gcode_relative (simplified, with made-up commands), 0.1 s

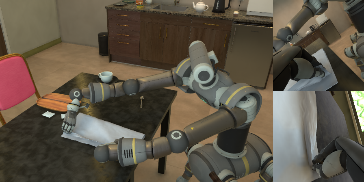R 923 -300 17, 37 -9 -93, 24 97 0, 0, tips 12 35 103, 18 41 105, 2 39 106, -11 38 102, -23 40 92. L 703 -21 24, -44 -18 -88, 66 60 -45, 0, tips 13 -40 105, 19 -47 107, 3 -41 106, -10 -38 103, -23 -40 92. Camera 1082 841 865, -39 -79 -48, -90 43 1

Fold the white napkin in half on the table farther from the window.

T1 G91 G1 X0.0 Y-0.2 Z0.0
T1 M100 (thumb) -2.0 -19.1 8.0
T1 M100 (index) 0.9 18.0 5.0
T1 M100 (middle) -1.0 14.0 3.0
T1 M100 (ring) 0.0 9.0 0.0
T1 M100 (little) -2.0 10.0 1.0
T2 G91 G1 X0.7 Y1.2 Z0.3 A-0.2 B-0.5 C0.0 S0.0
T2 M100 (thumb) -2.0 25.0 10.0
T2 M100 (index) 1.0 -17.0 5.0
T2 M100 (middle) -0.1 -16.0 5.0
T2 M100 (ring) 0.0 -10.0 0.0
T2 M100 (little) -1.0 -10.0 0.0
